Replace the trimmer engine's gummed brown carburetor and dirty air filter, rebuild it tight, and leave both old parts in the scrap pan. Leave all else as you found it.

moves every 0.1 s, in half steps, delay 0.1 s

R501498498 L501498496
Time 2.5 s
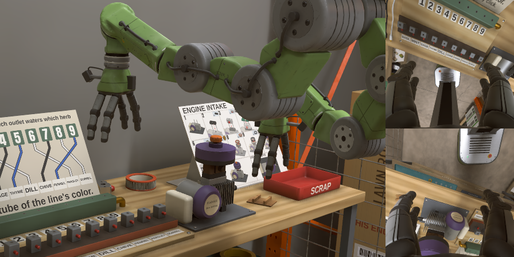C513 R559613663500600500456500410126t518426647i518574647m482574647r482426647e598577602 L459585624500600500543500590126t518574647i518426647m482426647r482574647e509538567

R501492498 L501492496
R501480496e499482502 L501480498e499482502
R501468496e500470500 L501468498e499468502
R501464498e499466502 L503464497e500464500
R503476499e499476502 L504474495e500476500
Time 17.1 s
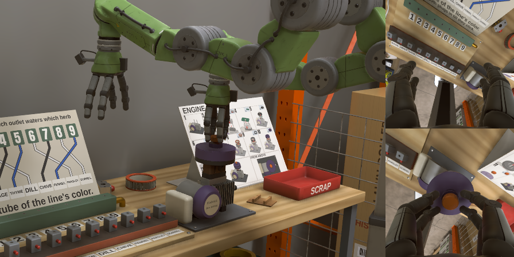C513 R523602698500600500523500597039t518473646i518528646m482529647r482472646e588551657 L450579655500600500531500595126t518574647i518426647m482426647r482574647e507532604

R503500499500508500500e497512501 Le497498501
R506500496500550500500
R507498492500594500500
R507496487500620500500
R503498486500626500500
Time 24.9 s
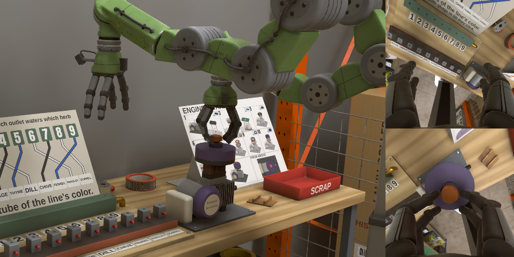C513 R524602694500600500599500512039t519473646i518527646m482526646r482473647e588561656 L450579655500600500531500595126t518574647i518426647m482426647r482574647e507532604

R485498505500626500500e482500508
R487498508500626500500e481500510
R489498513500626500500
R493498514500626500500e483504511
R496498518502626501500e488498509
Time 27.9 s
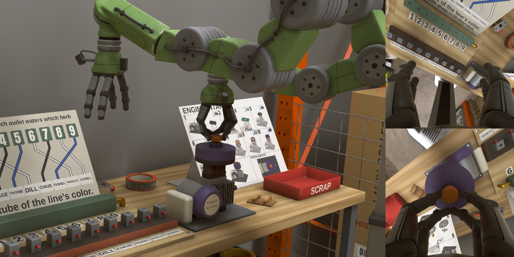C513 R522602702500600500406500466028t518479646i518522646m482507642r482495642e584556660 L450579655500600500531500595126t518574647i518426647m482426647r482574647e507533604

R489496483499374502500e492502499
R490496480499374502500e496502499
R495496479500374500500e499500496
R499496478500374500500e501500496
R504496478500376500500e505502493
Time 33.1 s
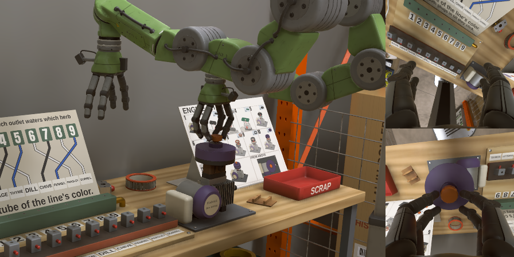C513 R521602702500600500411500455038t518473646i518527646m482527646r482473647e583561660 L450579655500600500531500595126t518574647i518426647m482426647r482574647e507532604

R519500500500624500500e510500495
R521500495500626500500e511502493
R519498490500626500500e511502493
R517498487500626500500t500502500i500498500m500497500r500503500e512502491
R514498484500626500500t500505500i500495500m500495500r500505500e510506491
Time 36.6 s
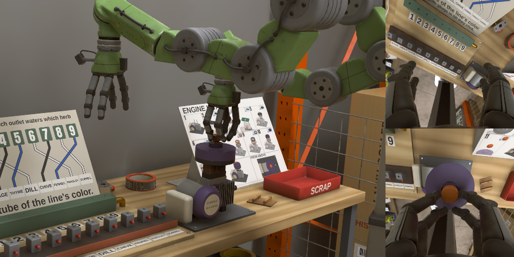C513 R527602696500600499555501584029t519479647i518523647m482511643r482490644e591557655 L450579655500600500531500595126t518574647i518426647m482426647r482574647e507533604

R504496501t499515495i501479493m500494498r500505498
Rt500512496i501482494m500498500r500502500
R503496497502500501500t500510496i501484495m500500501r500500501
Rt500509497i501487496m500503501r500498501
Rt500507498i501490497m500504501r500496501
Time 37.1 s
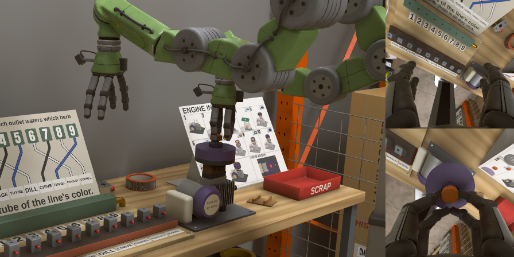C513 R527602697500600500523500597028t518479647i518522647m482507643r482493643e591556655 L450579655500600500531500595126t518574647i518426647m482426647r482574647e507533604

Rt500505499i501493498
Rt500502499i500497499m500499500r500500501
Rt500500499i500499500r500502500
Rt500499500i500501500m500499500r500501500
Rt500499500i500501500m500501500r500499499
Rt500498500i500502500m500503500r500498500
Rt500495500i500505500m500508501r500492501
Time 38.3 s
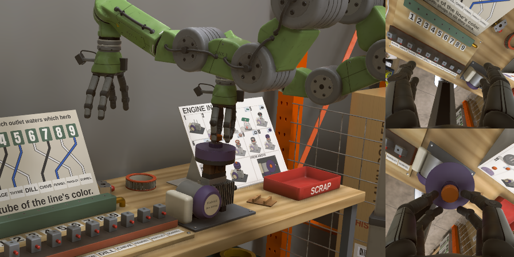C513 R527602697500600500524500597040t519472647i518528647m482524646r482475646e591556655 L450579655500600500531500595126t518574647i518426647m482426647r482574647e507533604

R495498485500596500500m500502501
R489498483500620500500r500499500
R486498485500624500500
R485498488500626500500e485510505 Le497502501
R484498492500626500500e485504507
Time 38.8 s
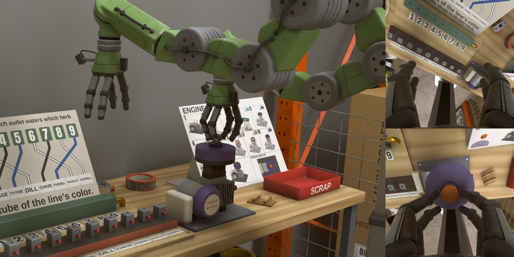C513 R525601694500600500585500553039t519473647i518527647m482527647r482473647e589560656 L450579655500600500531500595126t518574647i518426647m482426647r482574647e507533604

R484498498500626500500e482502508 Le500494500
R483500500500626500500e482500508
R485498505500626500500e481498510
R487498508500626500500e481502512
R489498513500626500500e481502512
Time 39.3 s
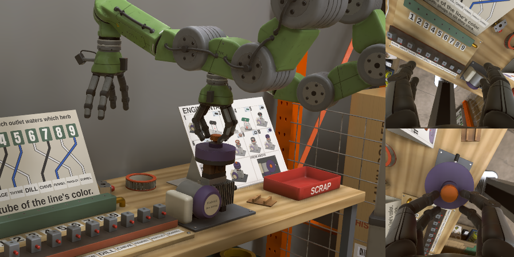C513 R520601694500600500579500438039t519473647i518527647m482527647r482473647e585561658 L450579655500600500531500595126t518574647i518426647m482426647r482574647e507533604

R492498516500626500500e483498511
R496498516500626500500e488498510
R501498515502626501500e490498509
R505500517502626501500e494500506
R509498516500626500500e495500507
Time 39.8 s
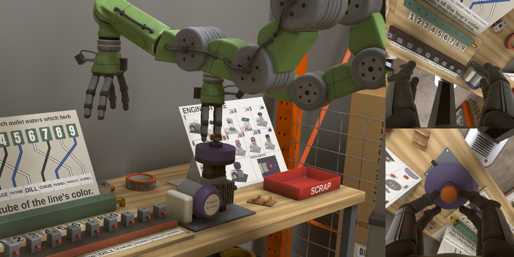C513 R519602698500600500490500400039t519473647i518527647m482527647r482473647e582561660 L450579655500600500531500595126t518574647i518426647m482426647r482574647e507533604

R512498513500624500500e498500506
R515498512500626500500e501500503
R518498509500626500500e504502499
R520498505500626500500e508502496
R520498499500626500500e510500495
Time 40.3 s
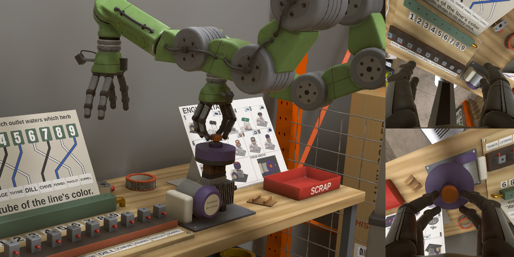C513 R522602702500600500406500465039t519473647i518527647m482527647r482473647e583561661 L450579655500600500531500595126t518574647i518426647m482426647r482574647e507533604

R521498495500626500500e510500495
R519498490500626500500e511502493
R517500487501624498500t500503500i500497500m500497500r500503500e511500493
R514500484500626500500t500506500i500494500m500494500r500505500e510504491
R511500483500618500500r500505500
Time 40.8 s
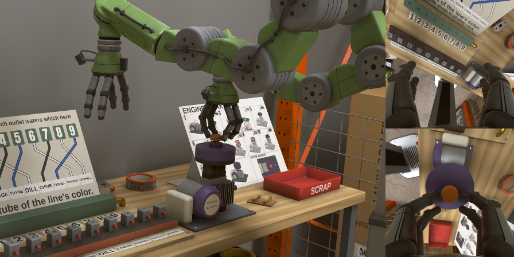C513 R526601701500600500427500568038t519474647i518527647m482526647r482474647e587561659 L450579655500600500531500595126t518574647i518426647m482426647r482574647e507532604

R507500487500576500500t500505500i500494500m500494500r500505500
R502498494500522500500t500503499i500494499m500496499r500504499
R499498504500456500500t500509497i500487496m500489496r500510497
R494498511500406500500t500514494i500480492m500484493r500516493
R491498514500380500500i500479492m500485494r500515494
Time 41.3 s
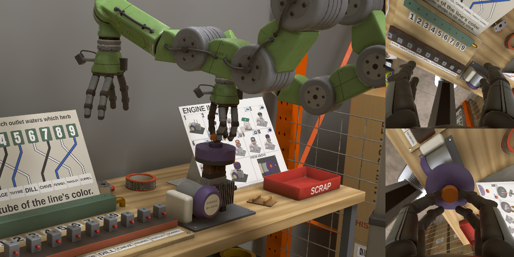C513 R527602700500600500454500589029t519478647i518523647m482515645r482484645e587562658 L450579655500600500531500595126t518574647i518426647m482426647r482574647e507533604

R488496510500374500500t500516495i500477492m500489496r500512496
R485496507500374500500i500478492r500506499
R482496502499374502500
R482496498499374502500t500514495i500480493m500497499r500503499
R483496494501374503500t500511496i500484495m500501500r500499500
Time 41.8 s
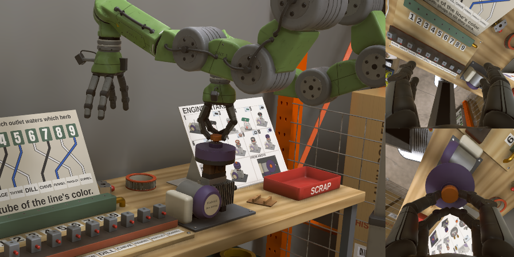C513 R523602702501600499400501499027t519479647i518522647m482506642r482494642e585556660 L450579655500600500531500595126t518574647i518426647m482426647r482574647e507533604

R483496490501376503500t500509497i500488496m500504501r500496501e490492503
R486496486500376500500t500507498i500490497m500506502r500494502e489500502
R490496481500374500500t500506498i500492497m500506502r500493502e491504501
R492498480500374500500t499509497i500488496m500501501r500498501e496500499
R495498477500374500500t499513496i500483494m500494498r500506498e499500496
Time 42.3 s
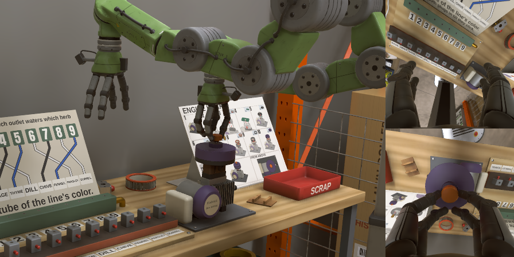C513 R519602700500600500447500415029t519478647i518523647m482511643r482488644e583555660 L450579655500600500531500595126t518574647i518426647m482426647r482574647e507533604

R500498477500374500500t500516495i500479493m500489496r500511496e502502494
R506498479500376500500t500516494i500479492r500510496e506504494
R507496479498374499500t500514495i500482494m500497499r500503499e506506494 Le497498501
R513496481498374499500t500511497i500486496m500502501r500498501e508506494 Le497496501
R516500485500376500500t500508498i500489497m500505502r500495502e513504492
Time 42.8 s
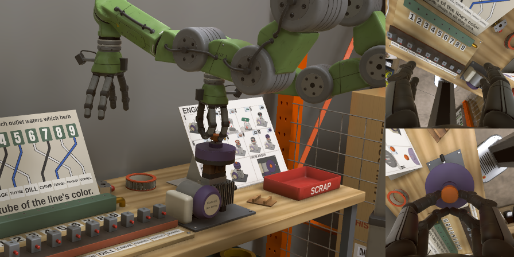C513 R519601696500600500552500415027t519479647i518522647m482506642r482493642e585556658 L450579655500600500531500595126t518574647i518426647m482426647r482574647e507533604

R519500488500376500500t500507498i500492498m500506502r500494502e515502493
R520500490500374500500t500506498i500493498m500507502r500493502e513502494
R520498497500374500500t500505499i500494499m500506502r500494502e510506497 Le497498501
R519498500500382500500t500506498i500493498m500503501r500497501
R513498500500424500500t500510497i500488497m500496499r500504499
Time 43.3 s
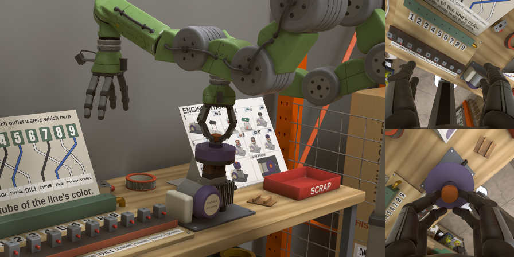C513 R523601694500600500600500509029t519478647i518522647m482514645r482486645e589557656 L450579655500600500531500595126t518574647i518426647m482426647r482574647e507532604

R507498498500470500500t500512496i500485495m500492497r500508497
Rt500512496i500483495m500492497r500508497
Rt500510496i500485495m500497498r500503498
Rt500507497i500490497m500504501r500496501
R501496496t500506498i500492497m500507502r500493502
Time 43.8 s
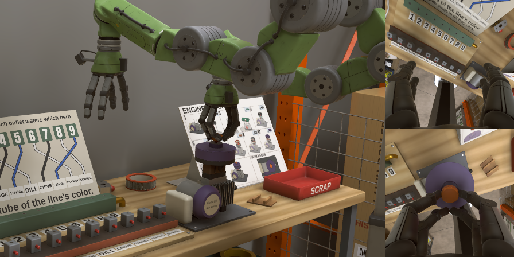C513 R525601694500600500591500541028t519479647i518522647m482508642r482492642e590556655 L450579655500600500531500595126t518574647i518426647m482426647r482574647e507532604

R501494496i500491497m500505502r500495502
R503492499t500511497i500485495m500497499r500503499
R503492499t500516494i500479492m500488495r500512495
R501494498i500478492
Rm500492497r500508497
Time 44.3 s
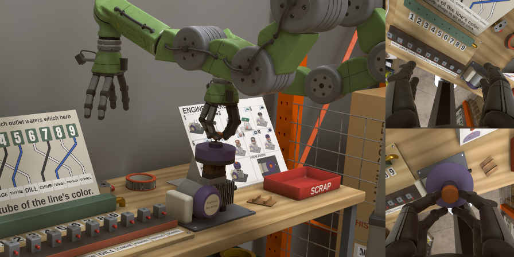C513 R525600694500600500591500541027t519479647i518522647m482508642r482491643e590555655 L450579655500600500531500595126t518574647i518426647m482426647r482574647e507532604

Rt499513495i500480493m500497499r500503499
Rt499512496i500482494m500499500r500501500
Rt500511497i501483495m500500501r500500501
Rt500510497i500485496m500501501r500499501
Rt500509497i500486496m500502501r500498501
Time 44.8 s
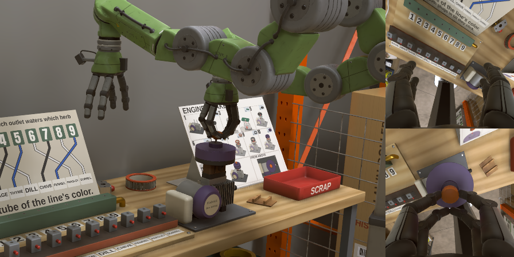C513 R525600694500600500591500541027t518479647i518522647m482507642r482493642e590555655 L450579655500600500531500595126t518574647i518426647m482426647r482574647e507532604

Rt500508497i500489497m500504501r500496501
R503500497t500506498i500491498m500506502r500494502
Rt500505499i500492498m500506502r500494502
Rt500507498i500490497m500502501r500498501
R501498498t500510497i500485496m500496499r500504499
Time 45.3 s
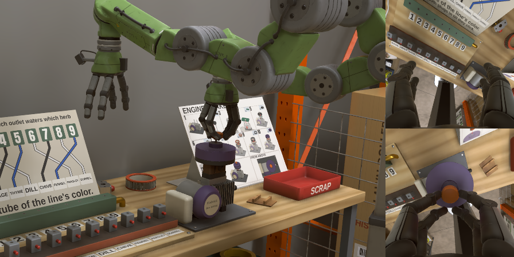C513 R525600694500600500591500541028t518479647i518523647m482512644r482487645e590555655 L450579655500600500531500595126t518574647i518426647m482426647r482574647e507532604

R501488498t500511496i500484495m500494497r500506497
R501474498i500485495m500495498r500505498
R485468501500508500500t500509497i500488496m500501500r500499500
R456476505500520500500t500507498i500490497m500504502r500496502
R428494510500536500500i500491497m500505502r500495502
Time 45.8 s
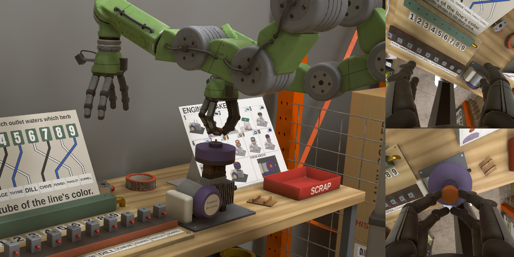C513 R523596694500600500593500538028t518479647i518522647m482509643r482491643e586553657 L450578655500600500531500595126t518574647i518426647m482426647r482574647e507532604

R411516513500548500500t500506498
R404536512500556500500t500507498
R404546512502558501500t500509497i500487496m500498499r500502499
R411554511501558503500t500512496i500483494m500493497r500507497
R416562510501558503500i500482494m500492497r500508497
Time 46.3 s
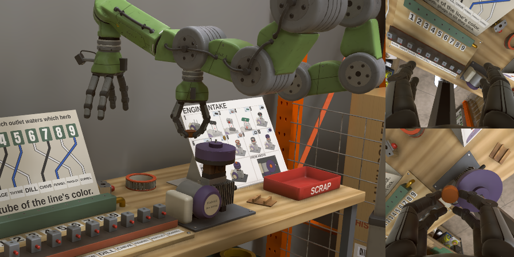C513 R500603698502600499600498494028t518479647i518523647m482512644r482488644e565557665 L450579655500600500531500595126t518574647i518426647m482426647r482574647e507532604

R423570508501558503500t500512496i500482494
R429576509503558503500t500511496i500484495m500499500r500501500
R438584508502558505500t500509497i500487496m500503501r500498501
R447590506502558505500t500507498i500490498m500505502r500495502
R458594504502552505500t500506498i500491498m500506502r500494502
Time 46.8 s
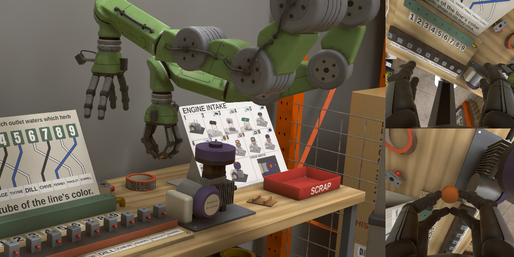C513 R482620700502600499587498451027t518479647i518522647m482507643r482492643e553561669 L450579655499600500531500595126t518574647i518426647m482426647r482574647e507532604

R474598501501538503500i500492498m500505502r500495502
R487584500501524503500
R498558499t500508497i500487496m500498499r500502499
R503530499t500511497i500484495m500494498r500506498
R504512499i500483494m500493497r500507497
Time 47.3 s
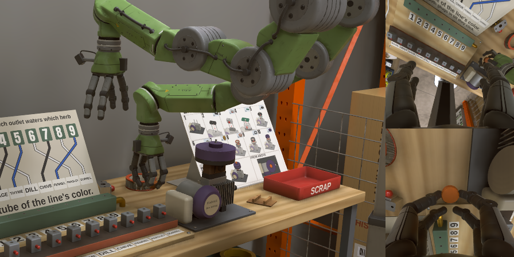C513 R475642701502600499569499428028t518479647i518523647m482513645r482487645e544561672 L450579655500600500531500595126t518574647i518426647m482426647r482574647e507532604

R503502499t500512496i500482494m500494498r500506498
R503500499501500503500t500510497i500485496m500499500r500501500
Rt500508498i500488497m500504502r500496502
Rt500506498i500491498m500506502r500494502
Rt500505498i500492498m500506502r500493502
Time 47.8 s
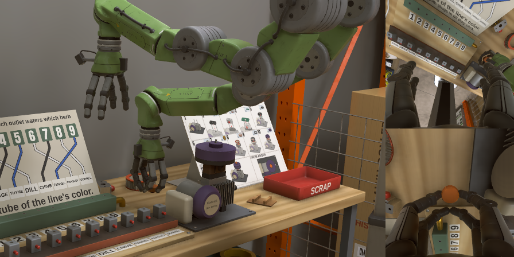C513 R476644701500600500569500428027t518479647i518523647m482508643r482492643e545562672 L450579655500600500531500595126t518574647i518426647m482426647r482574647e507532604

R503502497t500504499i500493499m500506502r500494502 L503502497
R503514497i500494498r500495501e492508504 L503514497e497516503
R503526497t500506498i499491498m500501500r500500499e492524504 L503528497e495530502
R503530499t500507498i499490497m500498499r500502499e495532502 L501534496e495534502
R500520500t500508498i499489497m500496499r500504499e495520502 L501522498e495522502
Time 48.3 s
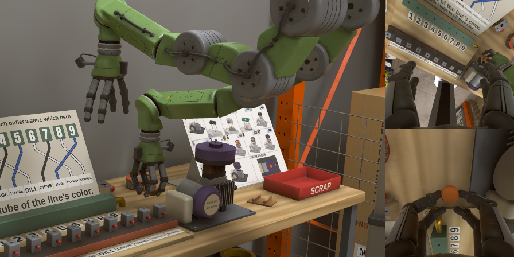C513 R476647701500600500569500428028t518479647i518523647m482515646r482484645e545564672 L450582654500600500531500595126t518574647i518426647m482426647r482574647e507536604

Rt500511496i499484495m500493497r500507498e494504504
Ri499484495m500493497r500507498
Rt500509497i499487496m500498499r500502499
Rt500506498i499490497m500503501r500497501
Rt500505499i499491498m500506503r500494502
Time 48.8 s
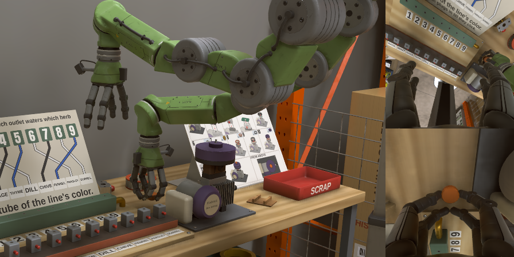C513 R475650701500600500569500428027t518480647i518523647m482508643r482491643e545567672 L450585654500600500531500595126t518574647i518426647m482426647r482574647e507538604

R503506499t500504499i499493498m500506502r500494502
R503522499i499493498
R503530499m500503501r500497501
R503526497t500506498i499491498m500499500r500501500
R503516497t500504499i500495499m500499500r500501500
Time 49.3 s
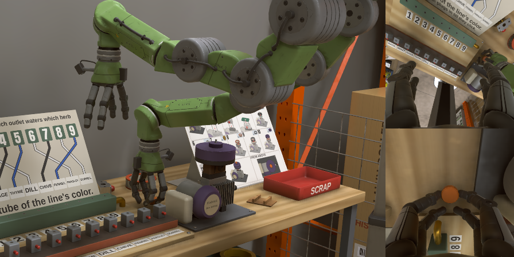C513 R475654701500600500569500428028t518479647i518523647m482515645r482485645e544566672 L450585655500600500531500595126t518574647i518426647m482426647r482574647e507538604

Rt500501500i500499500r500501500
Rt500499500i500501500m500501500r500499500
Rt500498500i500501500m500502500r500498500
Rt500497500i500502500m500503500r500497500
Rt500497500i500503500m500504500r500496500
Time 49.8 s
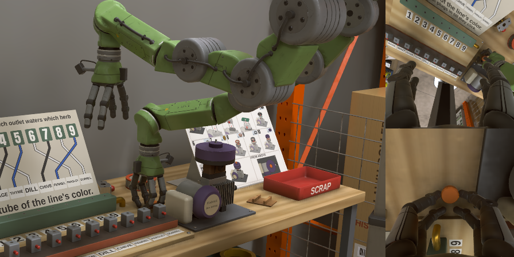C513 R476656701500600500569500428031t518477647i518524647m482515645r482485645e543566673 L450585654500600500531500595126t518574647i518426647m482426647r482574647e507539604

R503498499t500494500i500508500m500510501r500490501
Ri500508499m500511501r500490501
Rt500497499i500507499r500492501
hold
Ri500498500m500503500r500498500
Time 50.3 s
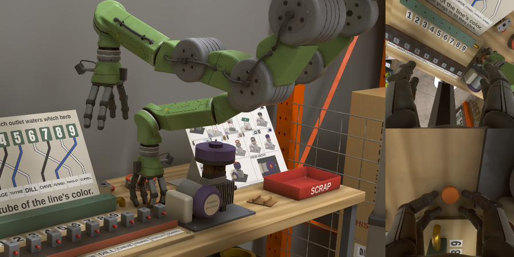C513 R475656701500600500569500428045t518471647i518532647m482526646r482474646e543566673 L450585654500600500531500595126t518574647i518426647m482426647r482574647e507538604

Ri500496500
Rr500499500
Rt500501500
hold
R503484497
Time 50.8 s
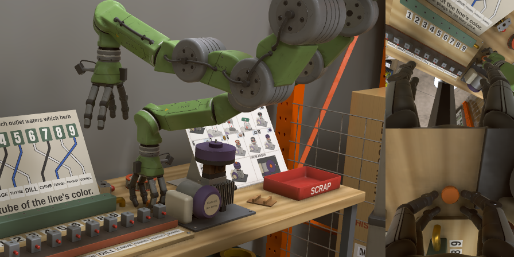C513 R475656701500600500569500428042t518472646i518529646m482529646r482472646e543566673 L450585655500600500531500595126t518574647i518426647m482426647r482574647e507538604

R503460499
R507430498500508500500t500494500i500505500m500505500r500494500
R513404498500526500500t500489500i500511500m500511500r500488500
R525390496498544499500t500484500i500516500m500516500r500484500
R534386495498560499500t500483500i500518500m500518500r500482500
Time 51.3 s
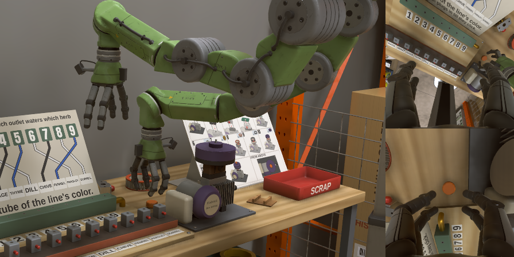C513 R478638701499600500557501418061t518461647i518538647m482538646r482462646e550569670 L450585654500600500531500595126t518574647i518426647m482426647r482574647e507538604

R544390495499570497500t500482500i500518500m500519500r500482500
R551394495499574497500t500482500i500518500m500518500r500481500
R559398496499574497500t500482500i500518500m500518500r500481500
R568404495499574497500t500486500i500515500m500515500r500485500
R579414494499574496500
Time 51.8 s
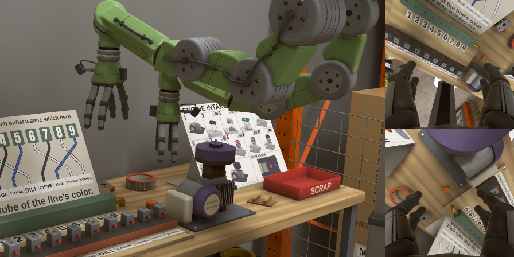C513 R491611700498600501497501400118t518433647i518566647m482566647r482433647e560569668 L450585655500600500531500595126t518574647i518426647m482426647r482574647e507538604

R588426491497574497500
R599440491497574497500
R609458492497574497500
R605480493499566496500
R584500492499550496500
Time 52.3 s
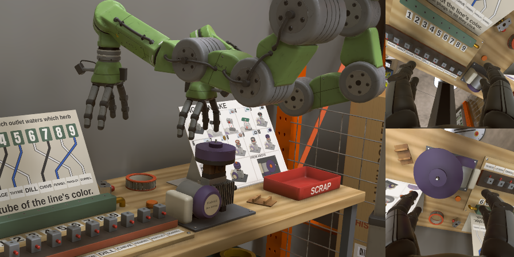C513 R516598698498600501438499421124t518430647i518570647m482570647r482430647e579565662 L450585655500600500531500595126t518574647i518426647m482426647r482574647e507538604

R555512494499532496500
R529512497
R511506500499506497500
R503502499
hold
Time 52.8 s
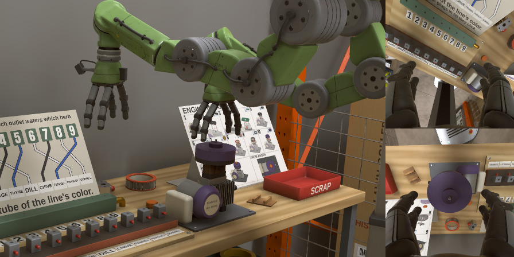C513 R523600698500600500427500431124t518430647i518570647m482570647r482430647e584565659 L450585655500600500531500595126t518574647i518426647m482426647r482574647e507538604

hold
hold
hold
hold
hold
R501524498e506494496 Le497502501
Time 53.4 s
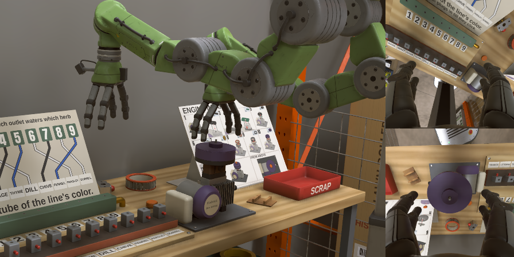C513 R523600698500600500427500431124t518430647i518570647m482570647r482430647e584565659 L450585654500600500531500595126t518574647i518426647m482426647r482574647e507538604

R500548500e508502494
R500554500e508512494
R503544499
R503524497
R501508498
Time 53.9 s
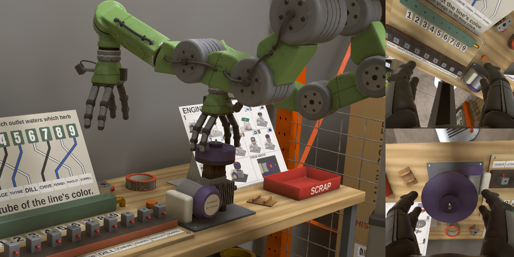C513 R523610698500600500427500431124t518430647i518570647m482570647r482430647e586567658 L450585654500600500531500595126t518574647i518426647m482426647r482574647e507539604

R501500498
Rt500503500i500498500m500497500r500502500
Rt500509500i500492500m500492500r500508500
Rt500512500i500489500m500488500r500512500
Rt500510500i500489500m500489500r500511500
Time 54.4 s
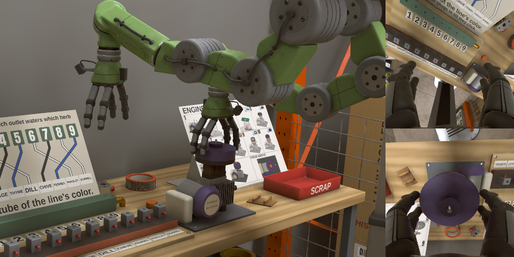C513 R523611698500600500427500431113t518436647i518565647m482565647r482435647e586568658 L450585654500600500531500595126t518574647i518426647m482426647r482574647e507539604

Rt500501500i500501500m500499500r500499500
Rt500501502i500492502m500491502r500507502
Rt500507503i500483503m500482503r500516503
Rt500512502i500477502m500477502r500522502
Ri500480502m500480502r500522502
hold
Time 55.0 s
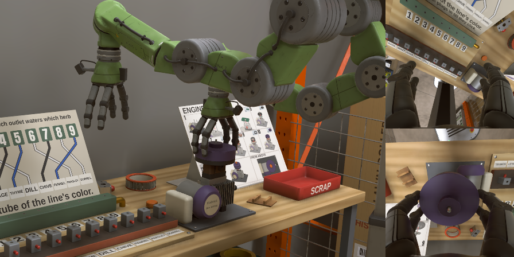C513 R523611698500600500427500431105t519439648i518560648m482559647r482439647e586568658 L450585654500600500531500595126t518574647i518426647m482426647r482574647e507539604

hold
R503480499r500522502
R501458498
R501436498
R496428499
R473438505
R444458514
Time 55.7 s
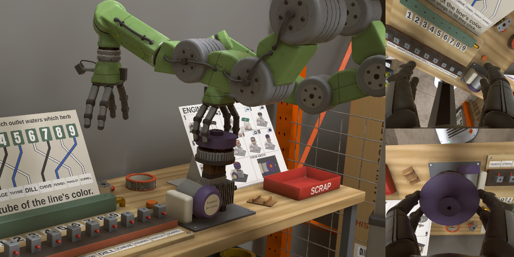C513 R522598698500600500427500431105t519439648i518560648m482560647r482439647e583559660 L450585655500600500531500595126t518574647i518426647m482426647r482574647e507539604

R419480530
R407492547e412476551
R411504564e417474553
R426516576
R449540577
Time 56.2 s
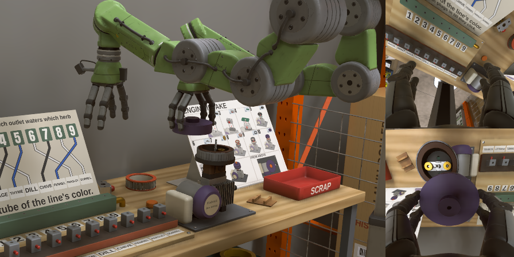C513 R501596710502600499427501431105t519439648i518560648m482560647r482439647e563553672 L450585655500600500531500595126t518574647i518426647m482426647r482574647e507539604

R468564571
R484588558
R491600543
R496610528
R498612516
